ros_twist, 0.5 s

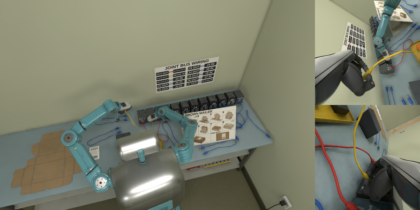R 585 -197 33, 34 -4 -94, 13 99 0, 2, tips 18 34 106, 18 59 108, 6 43 68. L 490 5 397, 31 11 -94, -32 95 0, 2, tips 18 -34 106, 19 -57 108, 7 -45 63. Base. Camera -397 26 1492, 61 -18 -78, -34 -94 -5

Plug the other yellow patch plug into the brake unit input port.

right_twist: {linear: {x: 0.002, y: -0.003, z: 0.004}, angular: {x: 0.00, y: 0.00, z: 0.00}}
right_gripper: {position: 0.000}
right_thumb: {thumb_x: 0.000, thumb_y: 0.000, thumb_z: 0.000}
right_index: {index_x: 0.000, index_y: 0.000, index_z: 0.000}
right_middle: {middle_x: 0.000, middle_y: 0.002, middle_z: -0.007}
left_twist: {linear: {x: 0.000, y: 0.000, z: 0.000}, angular: {x: 0.00, y: 0.00, z: 0.00}}
left_gripper: {position: 0.000}
left_thumb: {thumb_x: 0.000, thumb_y: 0.000, thumb_z: 0.000}
left_index: {index_x: 0.000, index_y: 0.000, index_z: 0.000}
left_middle: {middle_x: 0.000, middle_y: 0.000, middle_z: 0.000}
cmd_vel: {linear: {x: 0.000, y: 0.000}, angular: {z: 0.000}}
